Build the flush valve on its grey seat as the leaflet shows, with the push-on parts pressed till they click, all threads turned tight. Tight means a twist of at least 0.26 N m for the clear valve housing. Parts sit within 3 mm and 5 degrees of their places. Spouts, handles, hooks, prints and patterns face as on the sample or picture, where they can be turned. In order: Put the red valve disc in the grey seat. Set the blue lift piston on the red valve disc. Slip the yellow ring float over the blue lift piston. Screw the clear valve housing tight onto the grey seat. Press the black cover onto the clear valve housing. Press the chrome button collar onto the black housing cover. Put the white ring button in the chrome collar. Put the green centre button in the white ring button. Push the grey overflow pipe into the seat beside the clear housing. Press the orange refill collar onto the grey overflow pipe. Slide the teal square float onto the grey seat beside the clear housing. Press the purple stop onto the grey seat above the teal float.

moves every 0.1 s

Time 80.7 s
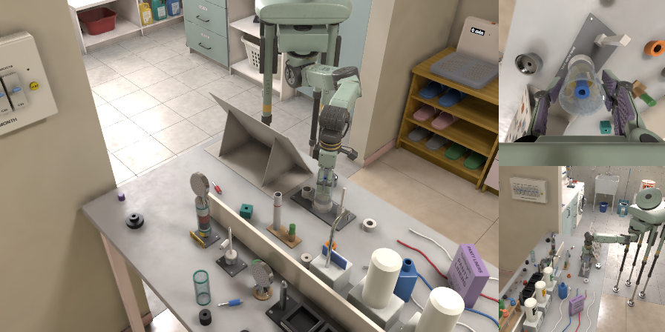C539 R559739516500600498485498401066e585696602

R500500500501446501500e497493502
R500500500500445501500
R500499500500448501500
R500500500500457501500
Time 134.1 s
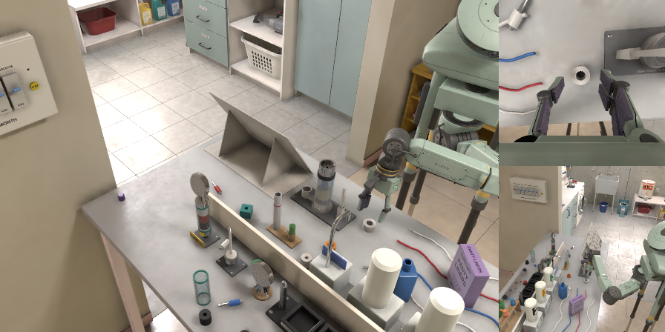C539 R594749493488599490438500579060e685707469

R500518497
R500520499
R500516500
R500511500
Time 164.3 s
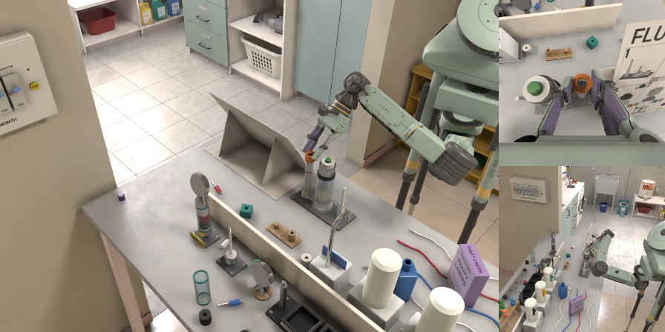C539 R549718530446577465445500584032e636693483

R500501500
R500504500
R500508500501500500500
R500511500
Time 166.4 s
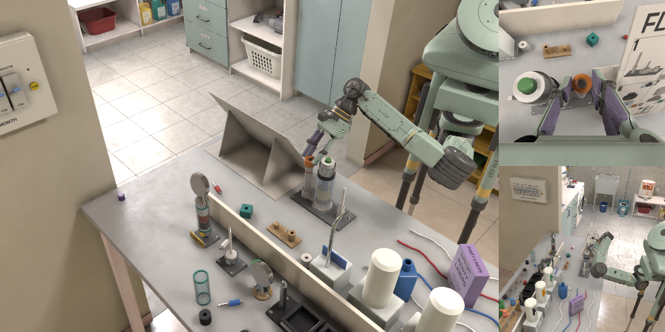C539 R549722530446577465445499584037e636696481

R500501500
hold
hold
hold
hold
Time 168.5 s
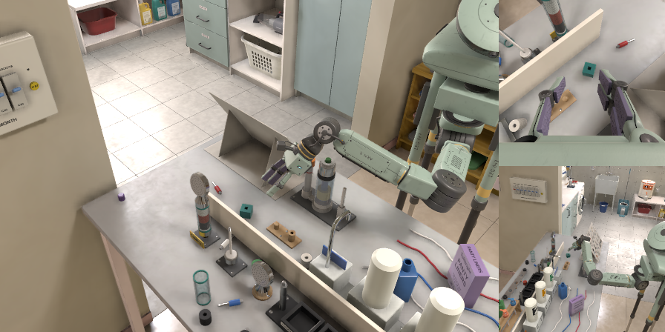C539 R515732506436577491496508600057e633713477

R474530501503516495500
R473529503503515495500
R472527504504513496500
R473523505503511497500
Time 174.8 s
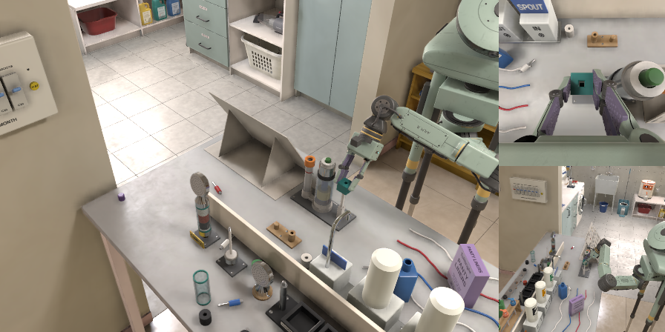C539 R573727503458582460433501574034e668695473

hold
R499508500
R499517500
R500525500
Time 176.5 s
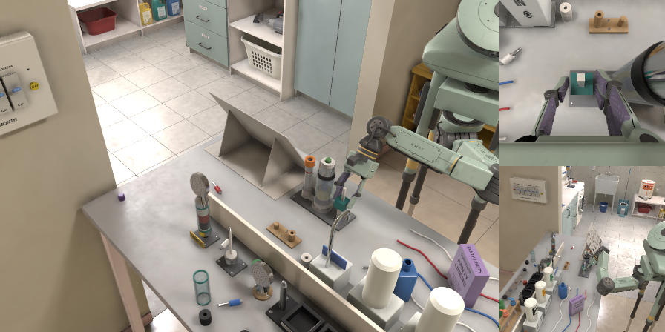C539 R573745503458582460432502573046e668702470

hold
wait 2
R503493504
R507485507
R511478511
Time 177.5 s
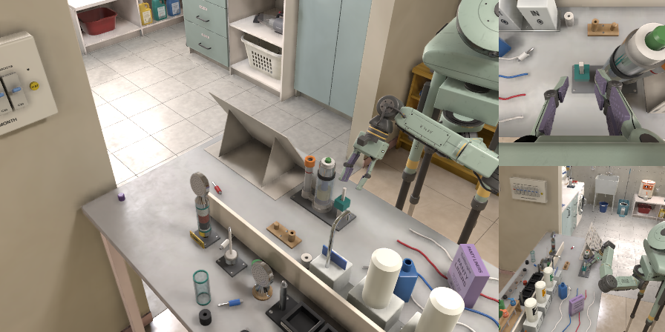C539 R579731509458581460432501573046e670695472

R512459493500498500500
R517455486499497501500
R521457482499497501500e521493504
R525458479499497501500e523497503
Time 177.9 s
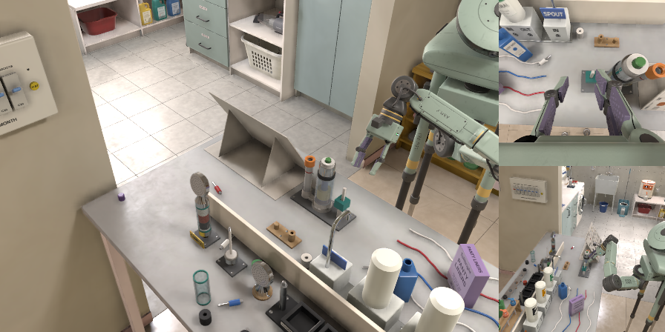C539 R587710504459581458430501571046e677690475

R527460477499496501500e527495505
R529462475498495501500e538486512
R531464474498495501500e539487513
R532466474498496502500e534494511
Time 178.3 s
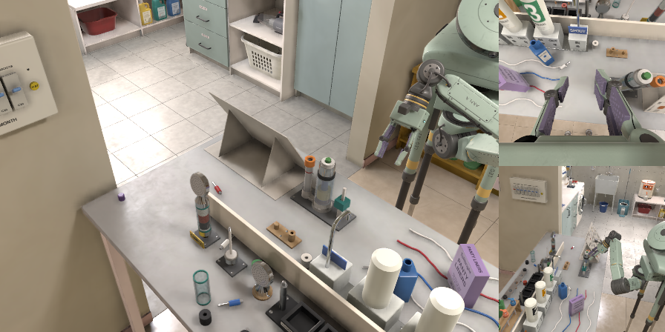C539 R600693494460579454425501567046e692686478

R532468473499495502500e537493515
R531472474499495501500e533493516
R528476477498496501500
R520485483498497501500
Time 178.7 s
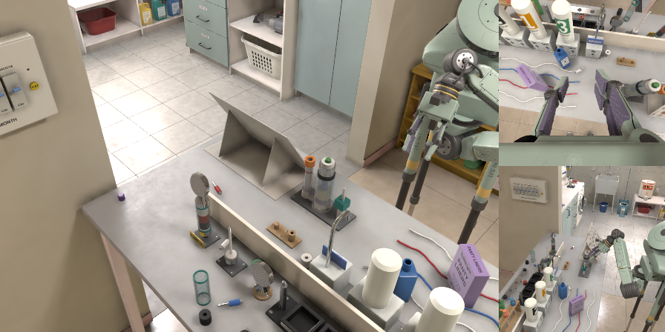C539 R613681483461577450422500562046e705685484

R513493489e514498507
R505497495e509496507
R502499498500499500500
hold
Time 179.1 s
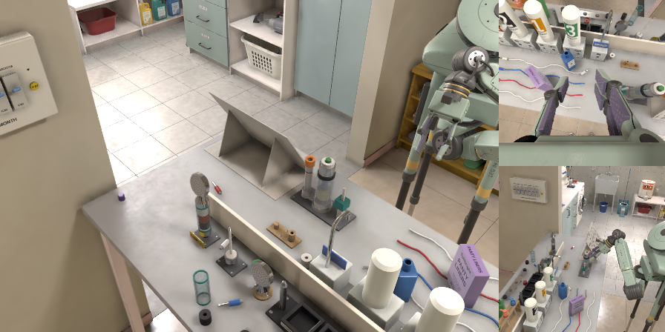C539 R616679480461577449421500561046e709684486

hold
hold
B500499500
B500496500
B499493500
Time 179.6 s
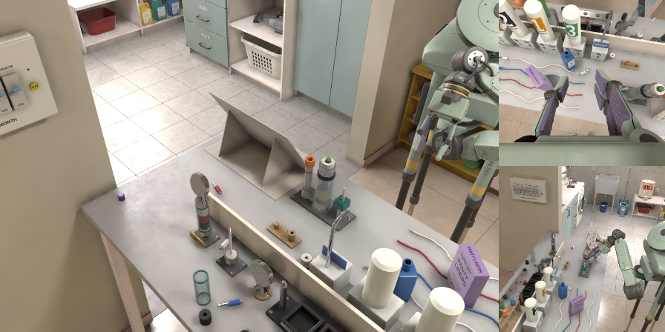C539 R616679480461577449420500560046e709684486

R499500501 B499491499
B498488499
B498486499
B498483499
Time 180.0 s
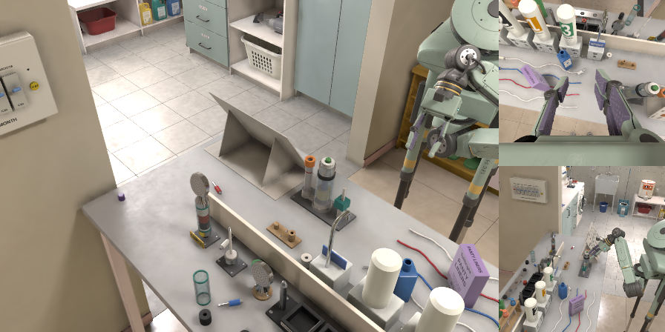C539 R613679483461577449420500561046e705684490

B498481499
B498478499
B497476498
B497474498
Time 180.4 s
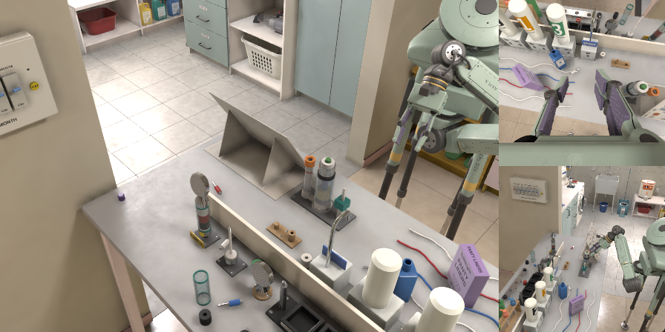C539 R604679491461577449421500561046e697684496

B497472498
B497469498
B496468498
B496466498
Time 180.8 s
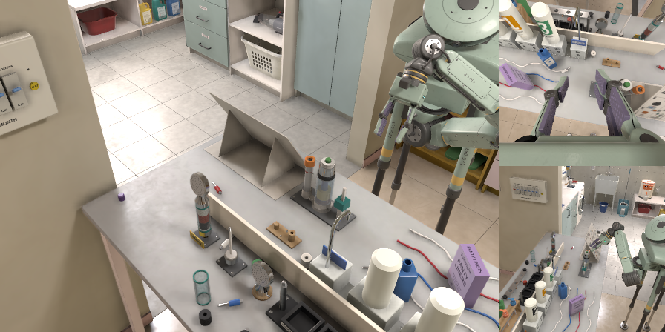C539 R595679499461577449421500561046e687684505

B496465498
B496463498
B496462498
B495459498
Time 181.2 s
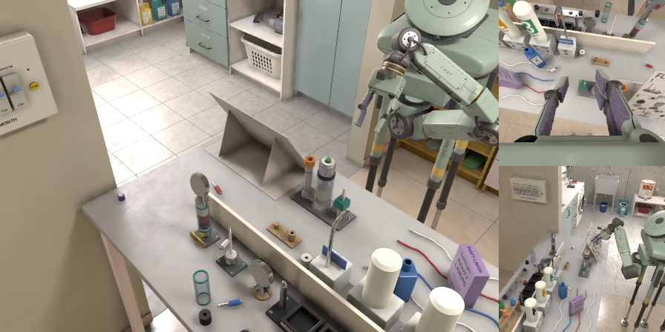C539 R583679511460577450421500562046e675684517

B495458497
B495458497
B495457497
B495456498
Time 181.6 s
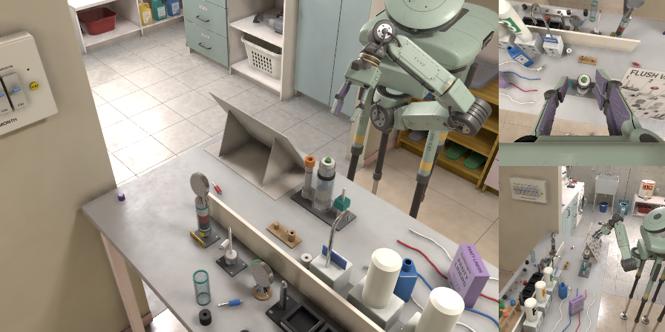C539 R567679526460577450422500563046e661684530

B495455497
B495455497
B495455497
B495454498
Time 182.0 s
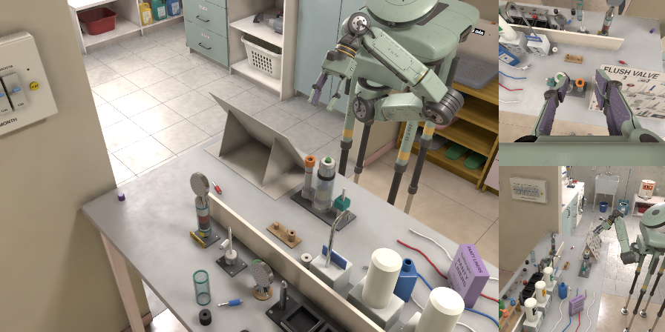C539 R554679540459577450422500563046e645684544

B495455497
B494455497
B494455497
B495455497
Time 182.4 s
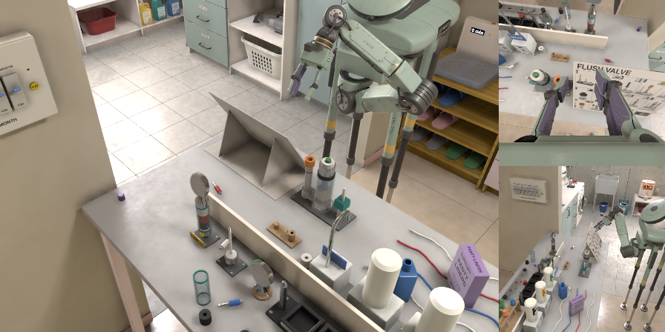C539 R537679557459577451423500564046e631684559

B495457497
B495457498
B495458498
B496459497
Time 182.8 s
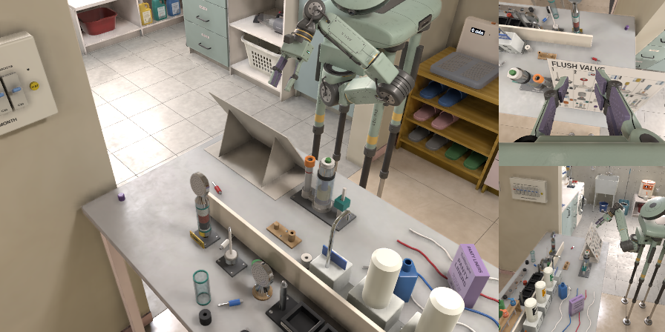C539 R523679572459577451423500564046e617684573

B496461497
B496462498
B495463498
B496465498
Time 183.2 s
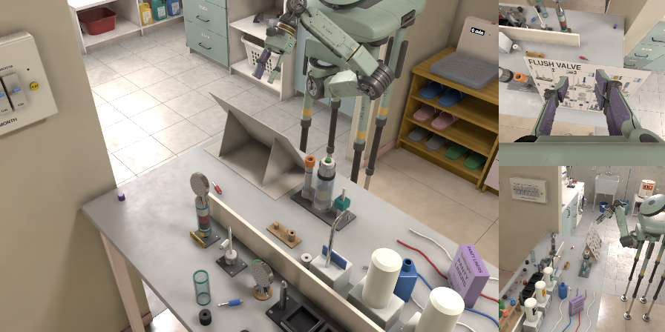C539 R512679583458577451424500565046e604684585

B496466498
B496469498
B497472498
B497473498
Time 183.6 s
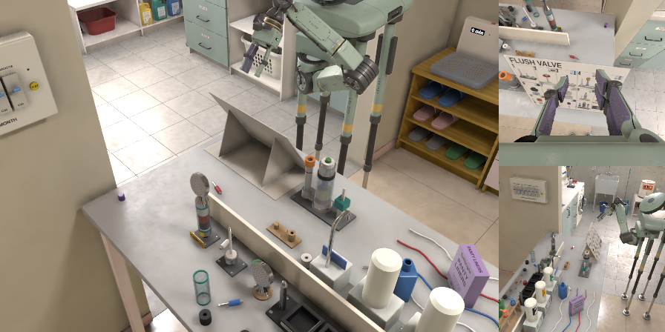C539 R501679596458577452424500565046e594684595

B497475499
B497477499
B498479499
B498482499
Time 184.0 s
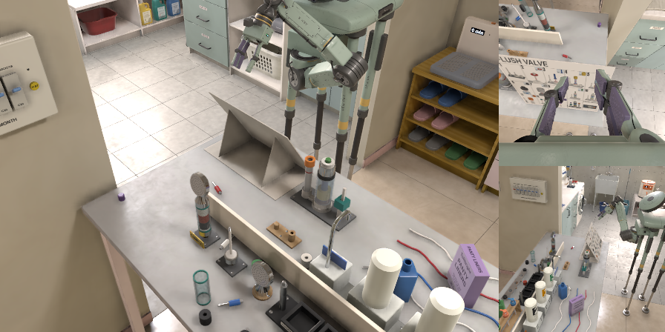C539 R493679604458577452425500566046e586684603

B498484499
B499487499
B499490499
B499493499
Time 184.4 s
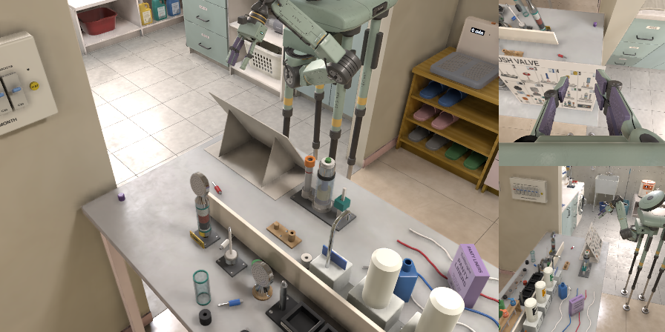C539 R489679608458577452425500566046e582684608

B499495500
hold
B501498500
B502496499
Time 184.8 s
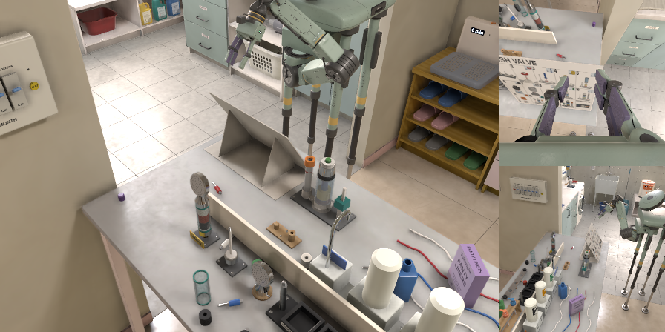C539 R488679609458577452425500566046e581684609

B503493500
B504489500
B506485500
B508482499
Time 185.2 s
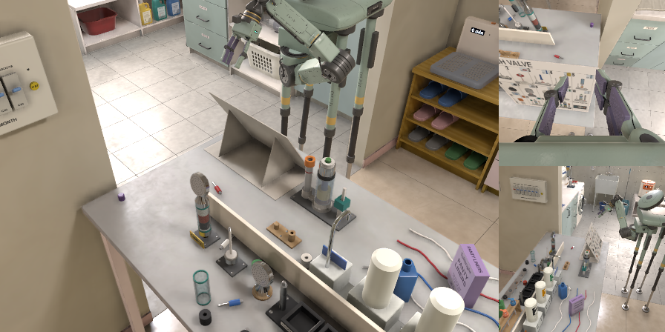C539 R484679611457577452425500566046e576684610

B509479499
B510476499
B511473500
B512471499
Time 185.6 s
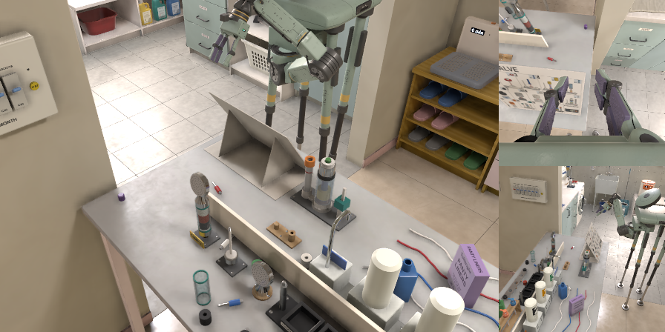C539 R474679614457577452425500566046e565684614

B514467499
B515465499
B515463499
B516461499
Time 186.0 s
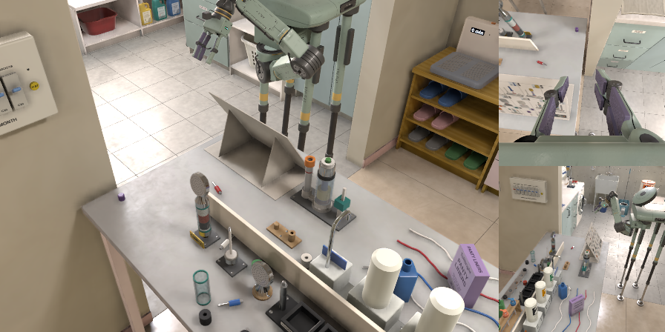C539 R456679620457577452425500566046e550684619

B517460499
B518458499
B518457499
B518457499
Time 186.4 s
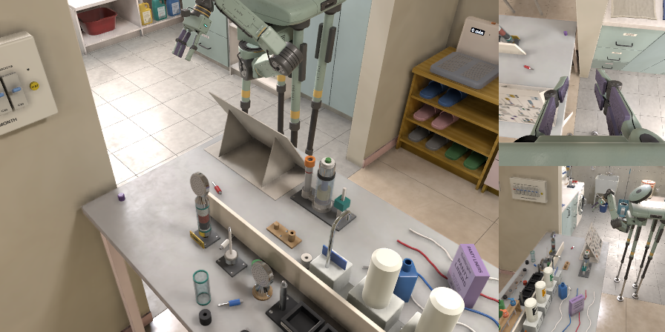C539 R437679627457577452425500567046e531684626

B519456499
B519456499
B519455498
B518456498
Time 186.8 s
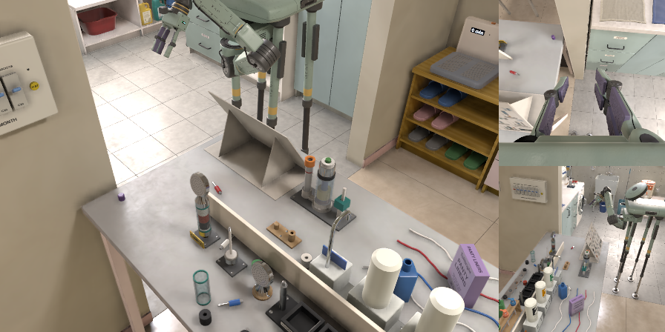C539 R417679634457577452426500567046e510684632

B518456499
B518457499
B517459499
B516460499
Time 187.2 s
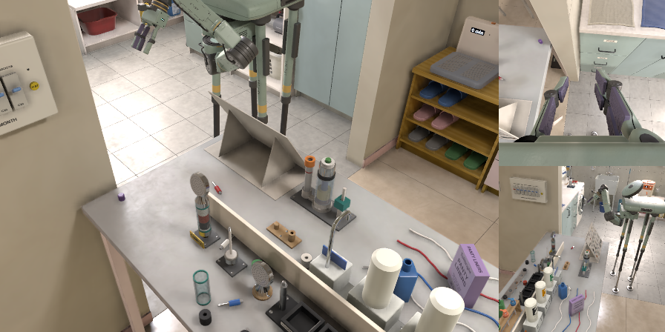C539 R397679642457577453426500567046e490684639

B516462499
B515464499
B515465499
B514468499
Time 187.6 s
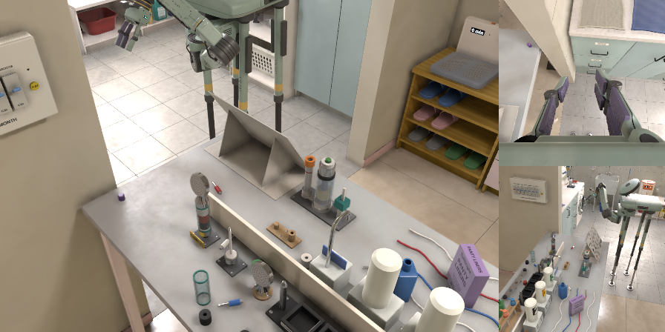C539 R380679648457577453426500567046e473684645

B512471499
B511474499
B510476500
B508480500
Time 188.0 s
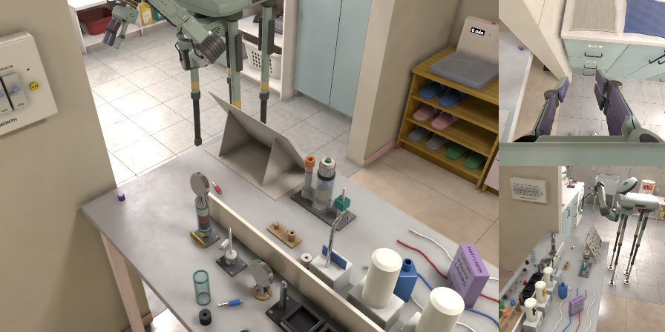C539 R369679652457577453426500568046e461684650

B507483500
B506486499
B505489499
B503493500
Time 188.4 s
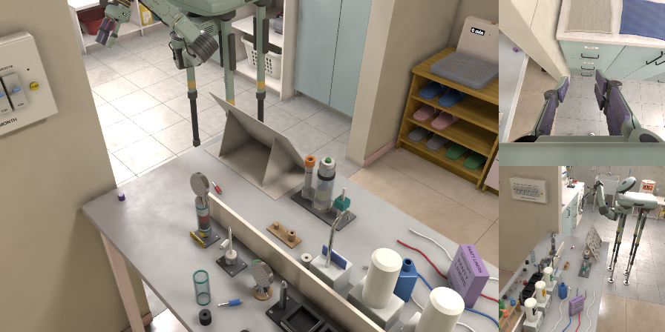C539 R361679655457577453426500568046e454684652

hold
hold
hold
hold
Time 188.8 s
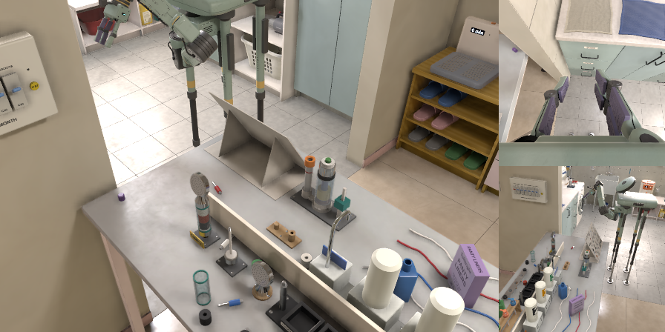C539 R360679655457577453426500568046e454684652

R500501499
R505503494
R511507487
R518513477500500499500e527512505
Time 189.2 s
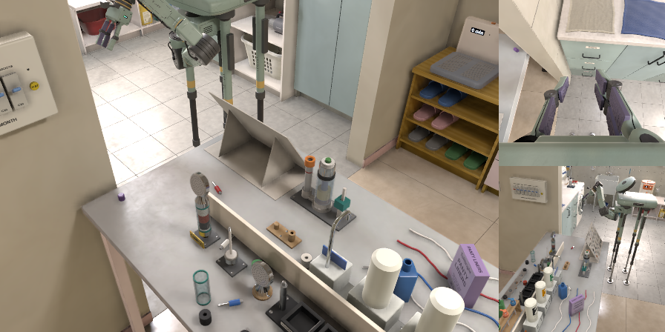C539 R363681651457577453427500568046e456687652

R524517467501500499500e533517507
R526517462501500498500e527522503
R526518458502500497500e529517508
R524517456502501496500e524513509
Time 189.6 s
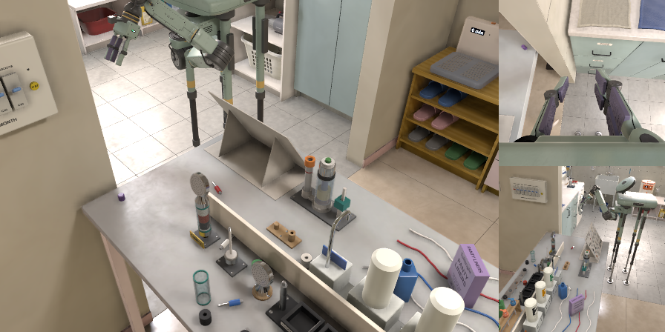C539 R374689634459580455427501568046e469694655

R524515456502501496500
R522515455502500496500
R520515454503500495500e508505503
R520514454503500495500e506496506
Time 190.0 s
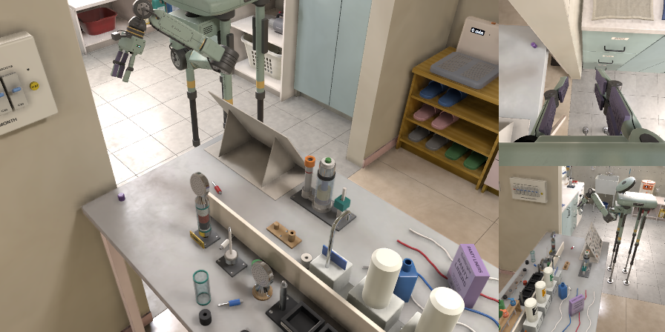C539 R383696614464584459428503569046e474700656

R520513453503500495500
R518513452502500494500
R516513453502501494500
R515513453503501495500
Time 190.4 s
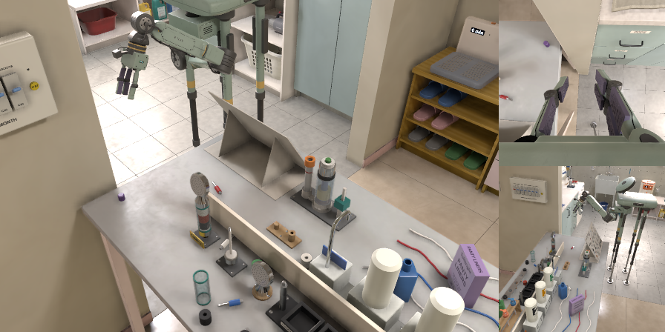C539 R390701596470588463429505570046e472700654

R514513452503500495500
R513514451502500495500
R511514453501501496500
R510515452501501497500
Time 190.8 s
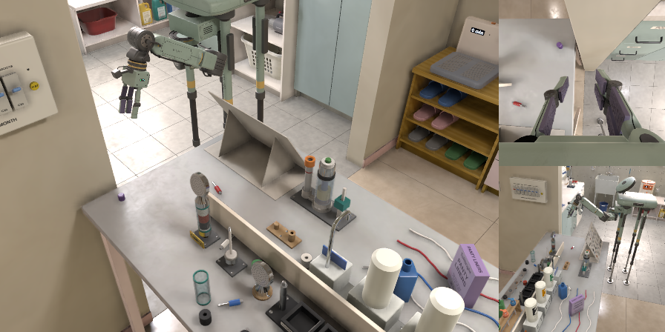C539 R397708572476592468430507572046e464700649

R509517451
R507518451
R505519452499500500500
R503521454498501503500
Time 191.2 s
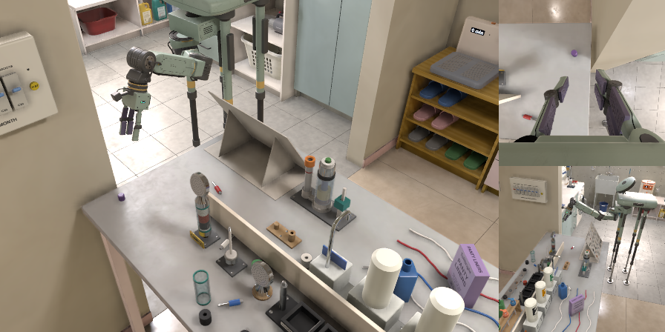C539 R400716551476592470431506572046e450701644

R500525454496501505500
R497530456494500507500
R492532461494500509500
R488537468493500510500
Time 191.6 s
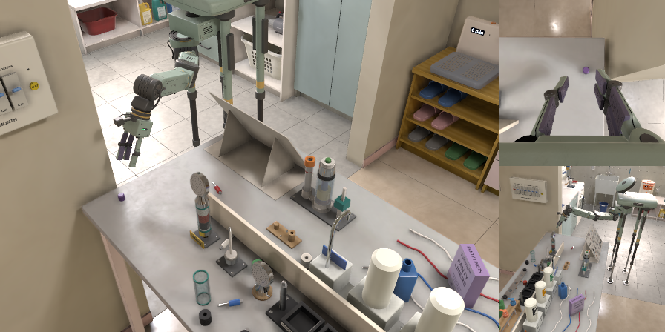C539 R398730533465587464432502573046e436706639

R483541475493500510500
R482540485495500508500
R481534495497500505500
R485525501498499503500
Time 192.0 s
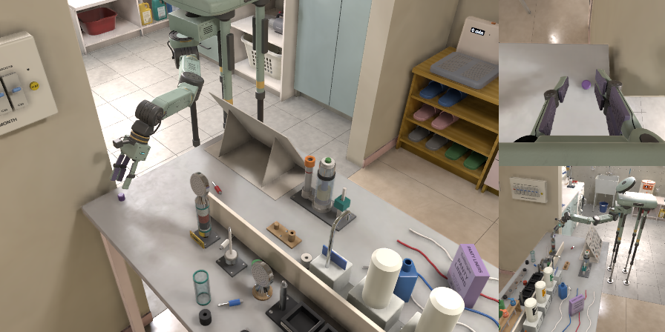C539 R391747528457581460431500573046e440719637

R491515502
R496507501499500501500
hold
hold
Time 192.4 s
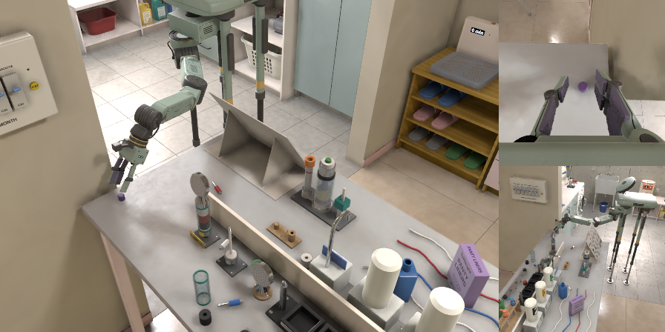C539 R390749529456580458431500572046e443723638

R500500501
hold
hold
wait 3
R500499499
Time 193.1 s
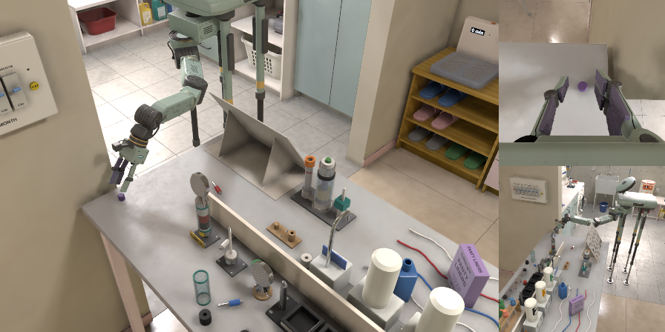C539 R390749529456580458431500573046e444723638

hold
hold
hold
R499506500
R498512500
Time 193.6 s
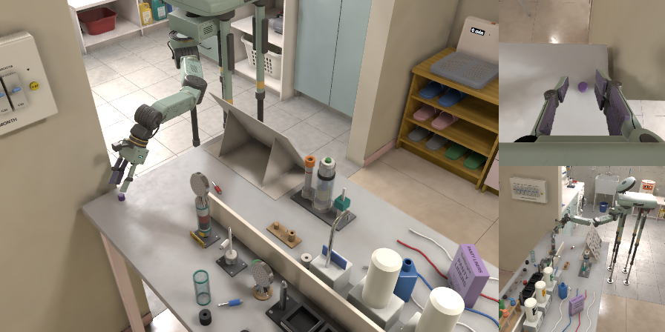C539 R389750529456580458431500573046e443723638

R499519500
R500521500
R500518500
R499511500
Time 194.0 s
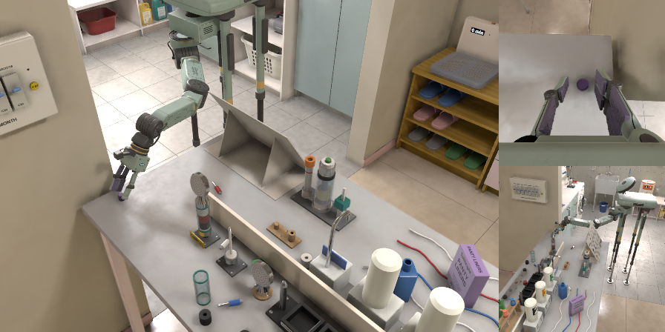C539 R389758529456580458431500572046e445728638

hold
hold
R500500500500500500464
hold
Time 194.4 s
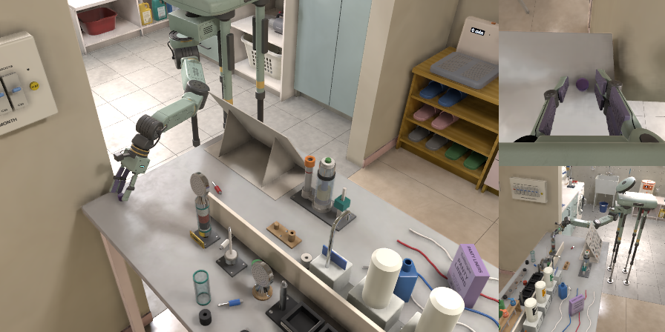C539 R389759529456580458431500572045e445729638

hold
hold
hold
hold
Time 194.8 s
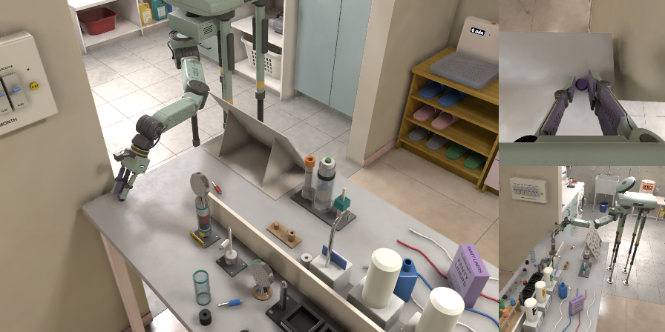C539 R389759529456580458431500572022e445729638

hold
hold
hold
hold
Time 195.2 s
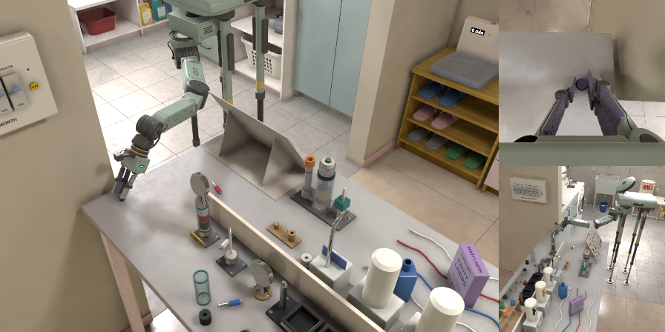C539 R389759529456580458431500572021e445729638

hold
hold
R500491500
R500479500
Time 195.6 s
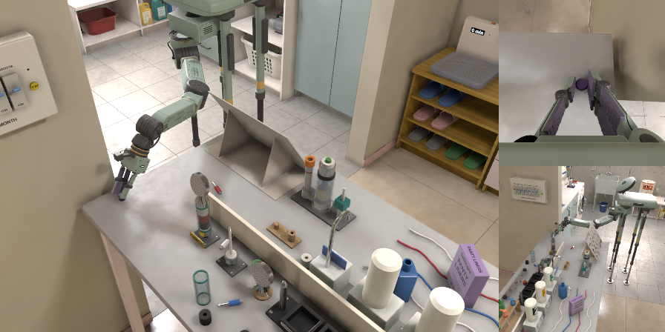C539 R389759529456580458431500572020e445728638

R501463501
R503453503
R506447504
R508446506
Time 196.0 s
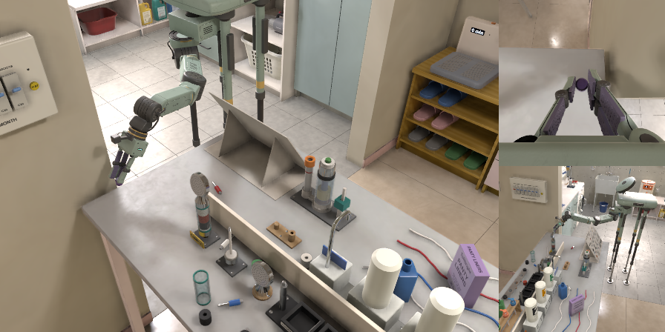C539 R391739530456580458431500572020e442717638

R511446508500501500500
R514449510
R518451512
R522452515
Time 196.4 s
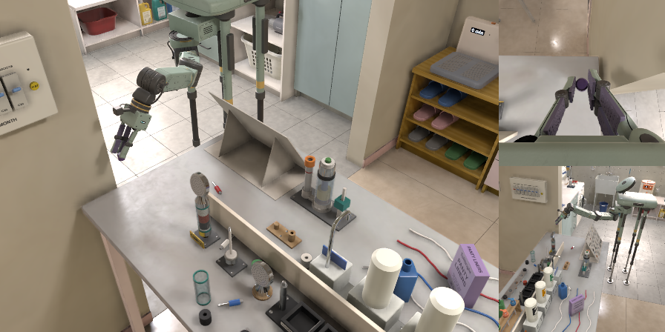C539 R396718533456580459432500573020e440703641

R526456518501501500500
R529459520
R529466521500502500500
R528474520
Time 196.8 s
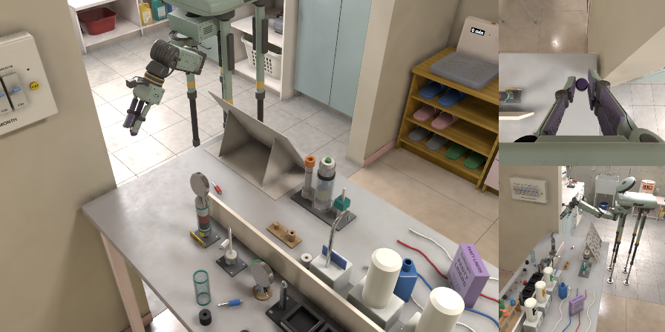C539 R409698542455580459433500574020e446694645

R522486515
R514494510
hold
R502500501
